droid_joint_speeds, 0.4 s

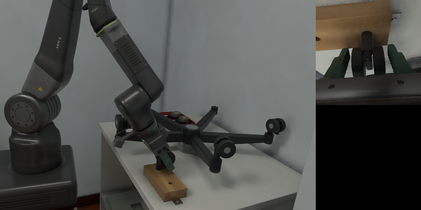R joints 26 28 114 56 18 -81, 427 -153 55, 51 4 -86, -8 100 0, 64. Torso joints 410. Base. Camera 129 -817 451, 35 89 -29, 94 -35 7

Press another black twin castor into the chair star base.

[0.00, 0.00, 0.00, 0.00, 0.00, 0.00, 0.95, 0.000, 0.000, 0.000, 0.000]
